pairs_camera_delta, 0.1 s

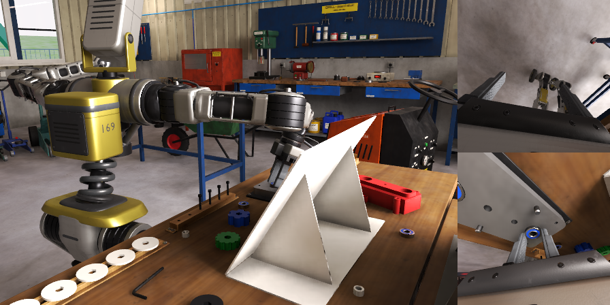R 139 87 1139, -37 93 10, 32 23 -92, 31. L -482 -143 1507, 2 97 25, 95 5 -30, 110. Base. Camera 412, -2 -97 -25

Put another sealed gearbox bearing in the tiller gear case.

R: position x=+1 y=+0 z=+0 rotation rx=+0.8 ry=+0.5 rz=-2.1 grip=-10 | L: position x=+0 y=+0 z=+0
